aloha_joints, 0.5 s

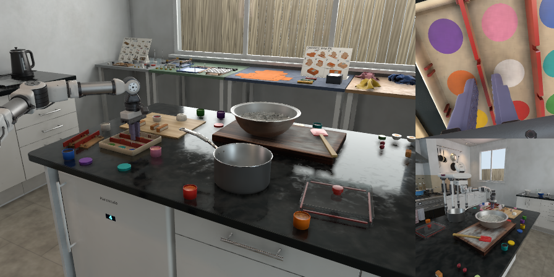R joints -36 97 94 71 82 88 55, 866 0 28, 0 0 -100, -100 0 0, 18. Torso joints 654. Base. Camera -189 -990 557, 80 48 -36, 51 -86 0
[-0.621, 1.695, 1.642, 1.241, 1.431, 1.542, 0.959, 0.16, 0.654, 0.000, 0.000, 0.000]

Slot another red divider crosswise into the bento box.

[-0.720, 1.751, 1.581, 1.331, 1.395, 1.600, 1.224, 0.16, 0.654, 0.000, 0.000, 0.000]
